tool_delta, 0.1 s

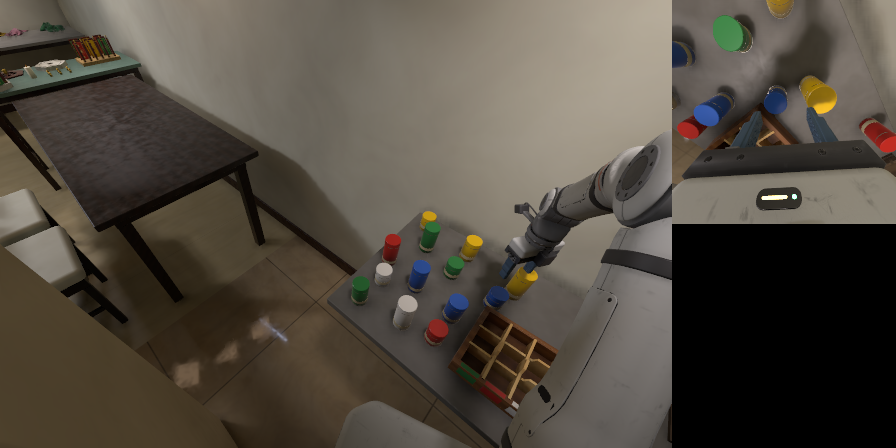R 477 624 449, 0 100 0, 97 0 24, 64. Base. Camera 773, 0 71 71, 100 0 0

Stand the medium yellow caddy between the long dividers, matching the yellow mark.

R550502497500501481500 B500500500
